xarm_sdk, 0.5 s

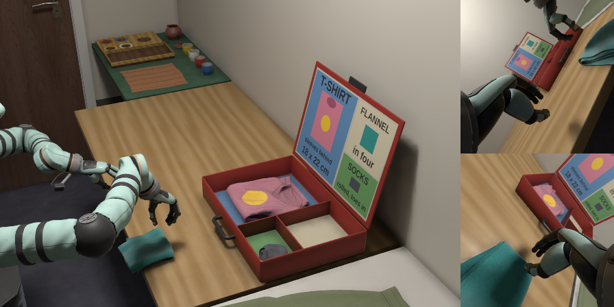R 608 -102 876, -17 -1 -99, 98 7 -17, 24, tips 13 21 104, 17 58 105, 3 58 105. L 527 127 877, 50 0 -86, -81 34 -47, 22, tips 13 -22 104, 18 -57 106, 3 -57 105. Base. Camera 291 -1420 1882, 32 80 -51, 92 -38 -2
right.set_servo_cartesian([607.6, -101.7, 875.8, -170.1, 0.0, 93.9])
right.set_gripper_position(255)
right.move_thumb(13.1, 20.9, 104.1)
right.move_index(17.4, 57.6, 104.8)
right.move_middle(3.3, 57.8, 105.0)
left.set_servo_cartesian([527.4, 127.1, 877.3, -151.3, 10.1, -107.5])
left.set_gripper_position(233)
left.move_thumb(12.8, -22.1, 104.1)
left.move_index(18.0, -56.7, 105.5)
left.move_middle(3.3, -56.9, 105.1)
base.move(0.0, 0.0, 0.0)

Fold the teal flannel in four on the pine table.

right.set_servo_cartesian([583.9, -97.9, 879.9, -181.0, 0.8, 95.5])
right.set_gripper_position(700)
right.move_thumb(13.0, -0.7, 104.2)
right.move_index(17.4, 79.9, 104.9)
right.move_middle(3.3, 80.0, 105.1)
left.set_servo_cartesian([527.3, 127.1, 877.5, -151.3, 10.1, -107.5])
left.set_gripper_position(236)
left.move_thumb(13.0, -21.4, 104.2)
left.move_middle(3.4, -57.7, 105.3)
base.move(-0.1, 0.2, 0.0)
